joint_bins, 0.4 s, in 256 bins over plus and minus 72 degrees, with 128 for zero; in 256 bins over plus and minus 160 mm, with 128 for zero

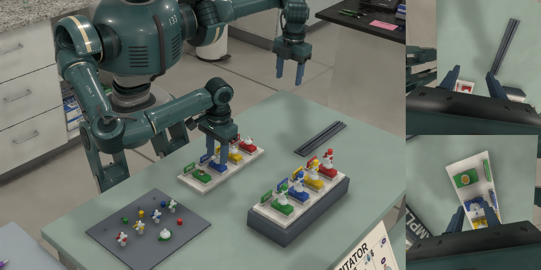R joints 68 11 -73 96 -111 103 163, 412 15 64, 0 0 -100, -99 -11 0, 42. L joints 125 81 -111 124 -78 98 -36, 339 344 187, 0 -1 -100, 98 19 0, 60. Torso joints 421. Base. Camera 1382 -754 946, -67 50 -55, 59 81 1

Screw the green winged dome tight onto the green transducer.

131 149 131 128 133 125 89 97 128 128 128 128 128 128 128 140 128 128 128 128
